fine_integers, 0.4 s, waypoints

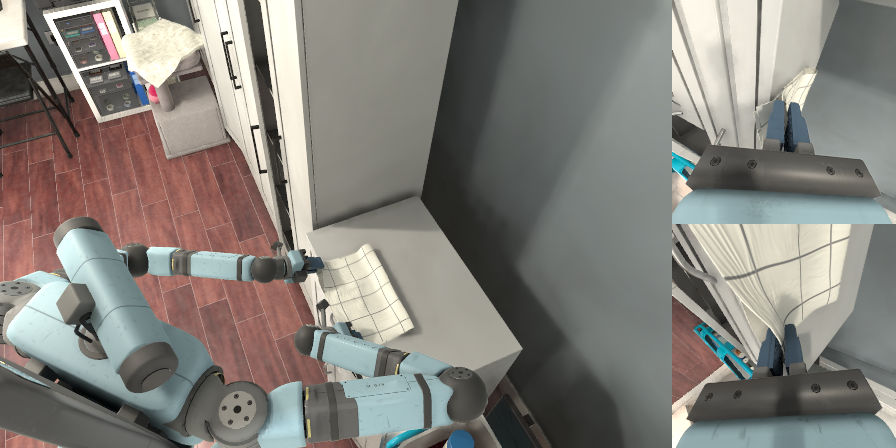R 406 -379 907, 53 -52 -67, 48 -46 75, 7. L 589 -179 903, 66 -64 -41, 29 -28 91, 5. Camera -128 -565 2162, 55 25 -79, 40 -92 -1
40574,-37910,90657,21487,9093,4055,750,58878,-17924,90264,18651,7905,5147,535

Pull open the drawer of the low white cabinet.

40573,-37907,90782,21500,9093,4064,2850,58820,-17896,90405,18626,7895,5155,1748
